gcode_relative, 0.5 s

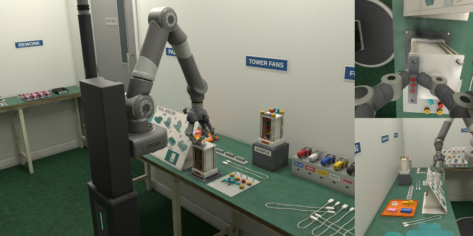R 428 33 203, -3 0 -100, 100 -2 -3, 8, tips 0 -18 176, 30 95 176, 0 14 178, -30 95 176. Base. Camera -709 -1259 881, 59 75 -31, 78 -63 -4

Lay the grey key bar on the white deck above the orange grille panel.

G91 G1 X0.3 Y0.1 Z-5.9 A0.0 B0.0 C0.0 S0.0
